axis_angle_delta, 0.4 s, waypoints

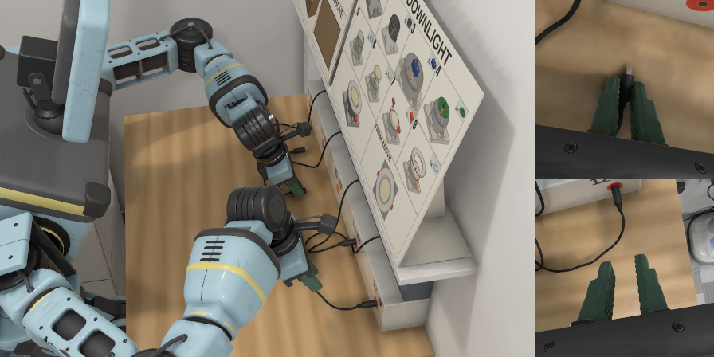R 531 -256 143, 42 0 -91, 0 -100 0, 22. L 570 85 15, 42 0 -91, 0 -100 0, 13. Camera 375 -941 1067, 9 71 -70, 99 -16 -3

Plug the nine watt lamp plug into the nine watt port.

right position: 0.0 0.0 0.0
left position: -0.1 0.0 0.6; rotation: 0.28 0.86 0.42 0.3; gripper: 0.0
